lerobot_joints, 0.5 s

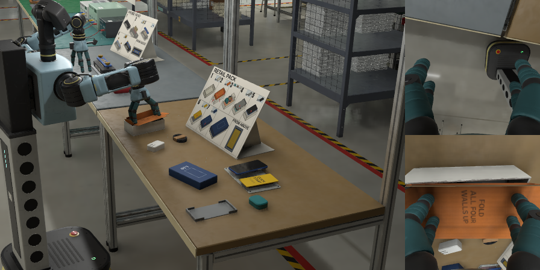R joints 105 22 -107 104 92 -87 78, 440 -76 62, 11 -22 -97, 99 4 11, 104, tips 19 -60 131, 19 61 131, -19 61 131, -19 -60 131. L joints -38 87 66 123 104 -115 123, 330 387 198, 0 0 -100, 0 -100 0, 112, tips 19 66 131, 19 -66 131, -19 -66 131, -19 66 131. Torso joints 595. Base. Camera -647 -2248 962, 50 78 -38, 84 -54 1
{"right_j1.pos": 104.9, "right_j2.pos": 22.3, "right_j3.pos": -106.7, "right_j4.pos": 104.1, "right_j5.pos": 92.0, "right_j6.pos": -87.4, "right_j7.pos": 78.0, "right_grip.pos": 93, "right_thumb_x.pos": 19.1, "right_thumb_y.pos": -59.7, "right_thumb_z.pos": 131.3, "right_index_x.pos": 18.6, "right_index_y.pos": 60.6, "right_index_z.pos": 131.2, "right_middle_x.pos": -18.6, "right_middle_y.pos": 60.7, "right_middle_z.pos": 131.2, "right_ring_x.pos": -18.6, "right_ring_y.pos": -59.9, "right_ring_z.pos": 131.3, "left_j1.pos": -37.6, "left_j2.pos": 86.8, "left_j3.pos": 66.0, "left_j4.pos": 122.6, "left_j5.pos": 104.0, "left_j6.pos": -115.1, "left_j7.pos": 123.2, "left_grip.pos": 100, "left_thumb_x.pos": 18.6, "left_thumb_y.pos": 66.0, "left_thumb_z.pos": 131.1, "left_index_x.pos": 18.6, "left_index_y.pos": -66.1, "left_index_z.pos": 131.0, "left_middle_x.pos": -18.6, "left_middle_y.pos": -66.1, "left_middle_z.pos": 131.0, "left_ring_x.pos": -18.6, "left_ring_y.pos": 66.1, "left_ring_z.pos": 131.1, "t1.pos": 594.6, "forward.pos": 0.0, "left.pos": 0.0, "turn_left.pos": 0.0}

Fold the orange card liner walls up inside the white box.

{"right_j1.pos": 101.3, "right_j2.pos": 31.5, "right_j3.pos": -102.4, "right_j4.pos": 104.1, "right_j5.pos": 97.4, "right_j6.pos": -81.7, "right_j7.pos": 69.3, "right_grip.pos": 89, "right_thumb_x.pos": 19.3, "right_thumb_y.pos": -58.6, "right_thumb_z.pos": 131.3, "right_index_x.pos": 18.6, "right_index_y.pos": 58.0, "right_index_z.pos": 132.0, "right_middle_x.pos": -18.6, "right_middle_y.pos": 58.1, "right_middle_z.pos": 132.0, "right_ring_x.pos": -18.6, "right_ring_y.pos": -58.5, "right_ring_z.pos": 131.4, "left_j1.pos": -37.5, "left_j2.pos": 86.8, "left_j3.pos": 66.0, "left_j4.pos": 122.6, "left_j5.pos": 104.0, "left_j6.pos": -115.2, "left_j7.pos": 123.1, "left_grip.pos": 100, "left_thumb_x.pos": 18.6, "left_thumb_y.pos": 66.0, "left_thumb_z.pos": 131.1, "left_index_x.pos": 18.6, "left_index_y.pos": -66.1, "left_index_z.pos": 131.0, "left_middle_x.pos": -18.6, "left_middle_y.pos": -66.1, "left_middle_z.pos": 131.0, "left_ring_x.pos": -18.6, "left_ring_y.pos": 66.0, "left_ring_z.pos": 131.1, "t1.pos": 594.5, "forward.pos": -0.1, "left.pos": 0.1, "turn_left.pos": 0.0}
